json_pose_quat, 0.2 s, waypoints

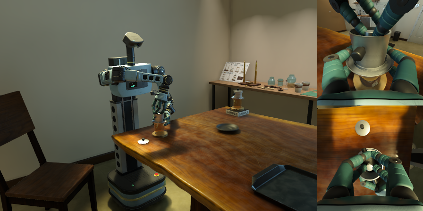R 465 -85 160, -2 -39 -92, -100 6 0, 0, tips 19 -3 130, 19 7 130, -19 12 131, -19 -15 130. L 467 -72 96, 51 -85 -10, -86 -52 0, 56, tips 19 36 131, 19 -37 131, -19 -40 131, -19 40 131. Base. Camera 1710 -1025 609, -77 59 -25, 62 79 -5
{"right": {"position": [0.465, -0.085, 0.160], "rotation": [0.143, 0.671, -0.715, 0.137], "gripper": 0.000, "thumb": [0.019, -0.003, 0.130], "index": [0.019, 0.007, 0.130], "middle": [-0.019, 0.012, 0.131], "ring": [-0.019, -0.015, 0.130]}, "left": {"position": [0.467, -0.072, 0.096], "rotation": [0.331, 0.646, -0.364, 0.584], "gripper": 0.056, "thumb": [0.019, 0.036, 0.131], "index": [0.019, -0.037, 0.131], "middle": [-0.019, -0.040, 0.131], "ring": [-0.019, 0.040, 0.131]}, "base": [0.000, 0.000, 0.000]}

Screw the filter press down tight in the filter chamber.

{"right": {"position": [0.457, -0.081, 0.159], "rotation": [0.179, 0.409, -0.891, 0.085], "thumb": [0.019, 0.014, 0.119], "index": [0.019, -0.022, 0.112], "middle": [-0.019, -0.018, 0.113], "ring": [-0.019, 0.013, 0.114]}, "left": {"position": [0.466, -0.072, 0.096], "rotation": [0.330, 0.645, -0.365, 0.584], "gripper": 0.041, "thumb": [0.019, 0.025, 0.130], "index": [0.020, -0.016, 0.127], "middle": [-0.018, -0.016, 0.127], "ring": [-0.018, 0.016, 0.127]}}
